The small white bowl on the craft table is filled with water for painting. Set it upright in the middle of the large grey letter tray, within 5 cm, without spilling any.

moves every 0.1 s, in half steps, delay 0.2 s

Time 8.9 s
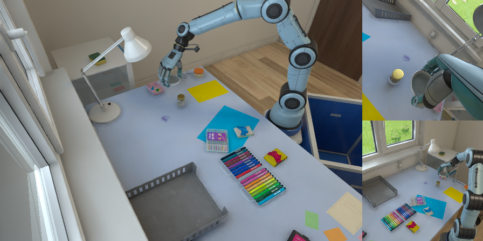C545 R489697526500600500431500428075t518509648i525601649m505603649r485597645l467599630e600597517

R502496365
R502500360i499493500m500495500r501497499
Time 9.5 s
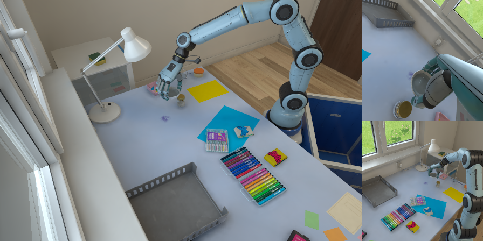C545 R489697497500600501431501428075t518509648i525601649m504602649r485597644l467599630e604595506

R503498357
R503498357
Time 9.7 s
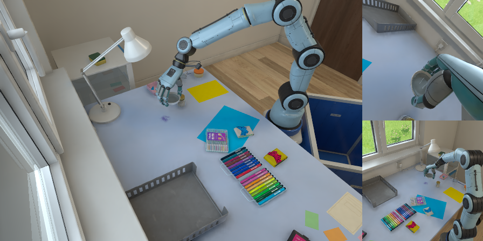C545 R489697485500600501431501428075t518509648i525601649m504602649r485597644l467599630e605594503

R501498356
R501498356
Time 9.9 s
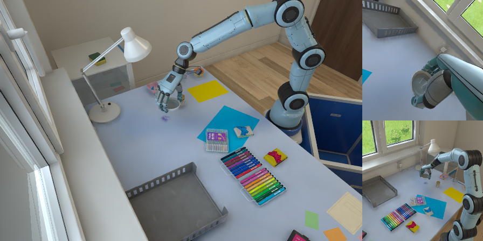C545 R489697474500600501431501428075t518509648i525601649m504602649r485597644l467599630e605594500

R503498357
R503498357
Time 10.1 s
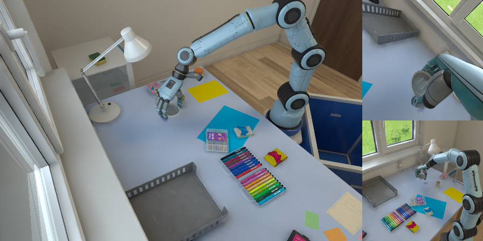C545 R489697462500600501431501428075t518509648i525601649m504602649r485597644l467599630e605594496

R503500357
R501500356
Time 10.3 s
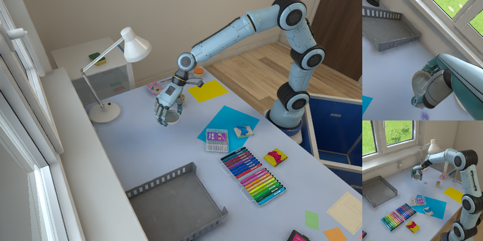C545 R489697451500600501431501428075t518509648i525601649m504602649r485597644l467599630e604594493

R503500357
R501498356
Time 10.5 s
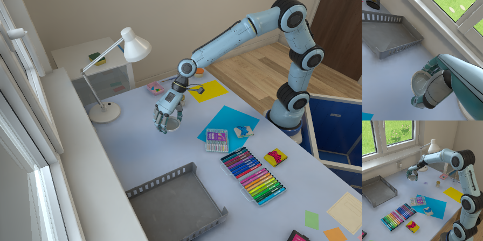C545 R489697436500600501431501428075t518509648i525601649m504602649r485597644l467599630e602595487

R503496357
R503500357
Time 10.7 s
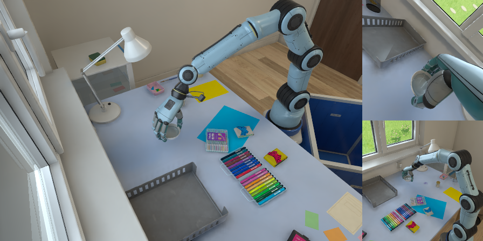C545 R490698428501600501431501428075t518509648i525601649m504602649r485597644l467599630e601596485

R503498357
R503500357
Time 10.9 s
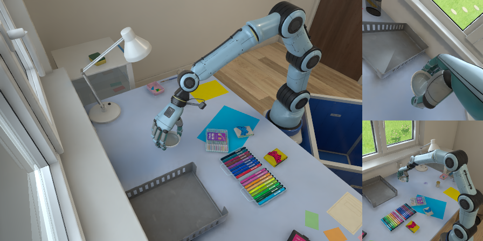C545 R490697416501600501431501428075t518509648i525601649m504602649r485597644l467599630e599597480

R501498356
R501498356
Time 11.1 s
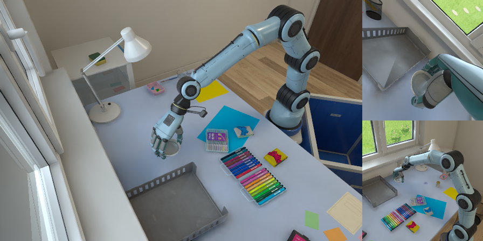C545 R490697405500600501431501428075t518509648i525601649m504602649r485597644l467599630e597598475

R503500357
R503502362
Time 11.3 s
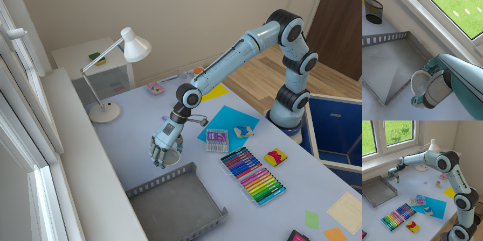C545 R490697393500600501431501428075t518509648i525601649m504602649r485597644l467599630e595600470

R504508371
R502520386
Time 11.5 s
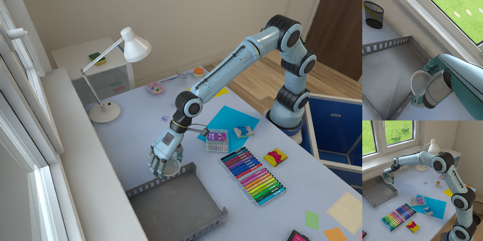C545 R490697382501600501431501428075t518509648i525601649m504602649r485597644l467599630e592603464

R501534403
R501556425
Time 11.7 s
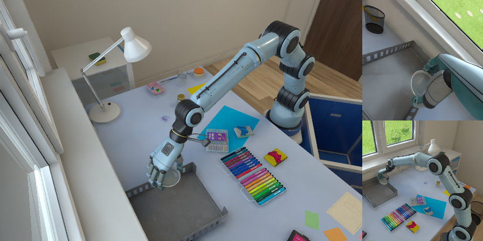C545 R490698371500600501431501428075t518509648i525601649m504602649r485597644l467599630e590606458

R501574442
R503584460
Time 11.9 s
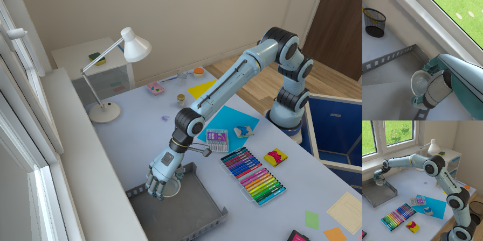C545 R490701361500600501431501428075t518509648i525601649m504602649r485597644l467599630e587611451

R501588476
R501576487
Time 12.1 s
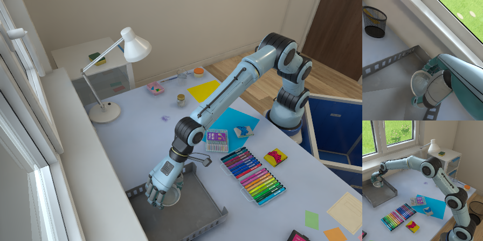C545 R490705357500600501431501428075t518509648i525601649m504602649r485597644l467599630e586613449

R499558496
R501540497
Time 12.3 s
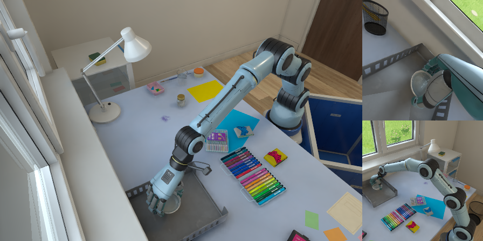C545 R490712354500600501431501428075t518509648i525601649m504602649r485597644l467599630e584616446

R500528500
hold
